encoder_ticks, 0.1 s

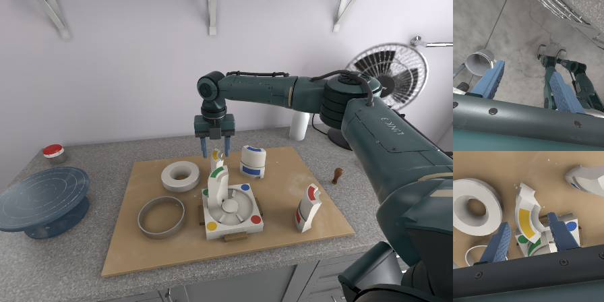R joints 94 39 -100 71 95 -85 57, 566 -272 132, 0 -1 -100, -43 -90 1, 56. L joints 111 82 -84 119 -73 112 -140, 328 370 281, -1 0 -100, 0 -100 0, 69. Torso joints 485. Base. Camera 105 -44 518, 70 -40 -59, -50 -87 0
3123,2495,913,2861,3130,1082,2696,56,3312,2985,1089,3404,1212,3323,457,69,485,0,0,2048

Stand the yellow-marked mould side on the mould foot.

3107,2491,885,2858,3133,1123,2692,53,3312,2985,1089,3404,1212,3323,456,69,485,0,0,2048
